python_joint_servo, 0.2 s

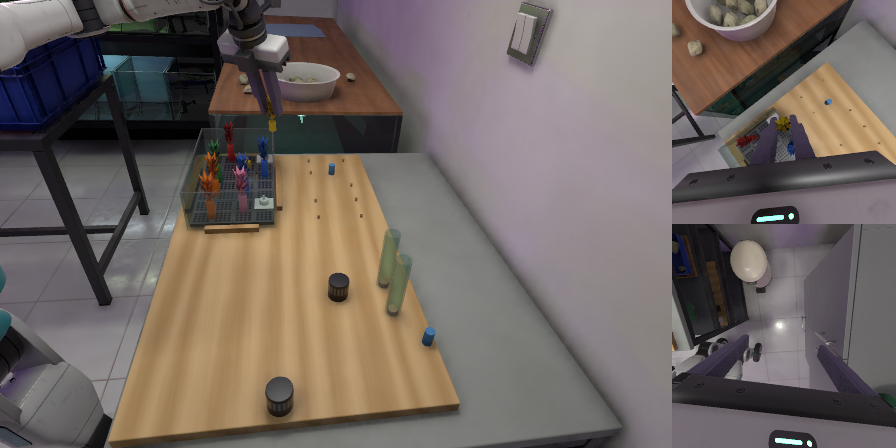R joints -32 126 31 88 121 -85 16, 460 -420 232, 0 0 -100, 0 -100 0, 128. L joints 98 98 -87 105 -111 96 -104, 352 630 172, 12 37 -92, 95 -31 0, 22. Torso joints 351. Base. Camera 542 -206 486, -3 81 -59, 100 8 6
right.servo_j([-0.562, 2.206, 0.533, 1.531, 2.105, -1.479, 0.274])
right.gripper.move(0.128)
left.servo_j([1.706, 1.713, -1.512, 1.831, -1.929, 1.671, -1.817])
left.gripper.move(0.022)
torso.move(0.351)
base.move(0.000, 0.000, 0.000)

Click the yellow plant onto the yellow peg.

right.servo_j([-0.562, 2.206, 0.533, 1.532, 2.104, -1.477, 0.275])
left.servo_j([1.757, 1.844, -1.563, 1.998, -1.922, 1.693, -1.783])
left.gripper.move(0.000)
